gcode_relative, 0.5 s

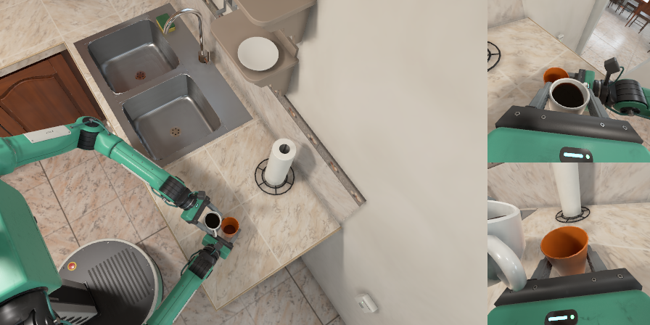R 668 -185 55, 86 39 -33, 41 -91 -1, 63. L 612 -155 149, 36 -72 -60, -85 -51 11, 68. Camera 471 -452 1519, 25 30 -92, 84 -54 5

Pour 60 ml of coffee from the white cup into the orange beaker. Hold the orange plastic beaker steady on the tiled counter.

T1 G91 G1 X0.0 Y0.1 Z0.0 A0.0 B0.0 C0.0 S54.7
T2 G91 G1 X1.1 Y-0.7 Z0.3 A0.3 B0.1 C0.0 S61.7
